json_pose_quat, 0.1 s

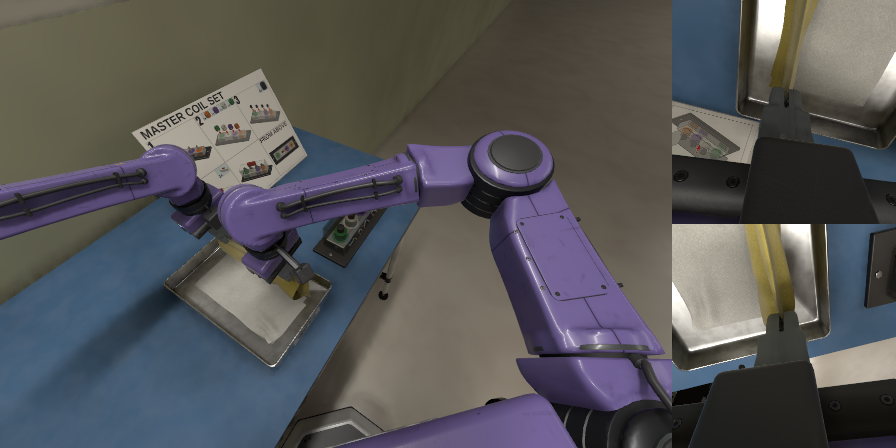R 422 23 113, 10 -11 -99, 71 -69 15, 2. L 548 152 112, 10 -10 -99, -71 69 -15, 2. Base. Head -12 50. Camera 125 -16 603, 63 -13 -77, -21 -98 0
{"right": {"position": [0.422, 0.023, 0.113], "rotation": [0.069, 0.919, 0.388, 0.027], "gripper": 0.002}, "left": {"position": [0.548, 0.152, 0.112], "rotation": [0.028, -0.388, 0.919, -0.068], "gripper": 0.002}, "base": [0.000, 0.000, 0.000], "head": [-0.211, 0.873]}

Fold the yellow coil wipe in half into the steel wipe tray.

{"right": {"position": [0.409, 0.036, 0.099], "rotation": [0.100, 0.916, 0.387, 0.042], "gripper": 0.000}, "left": {"position": [0.534, 0.165, 0.098], "rotation": [0.042, -0.387, 0.916, -0.101], "gripper": 0.000}}
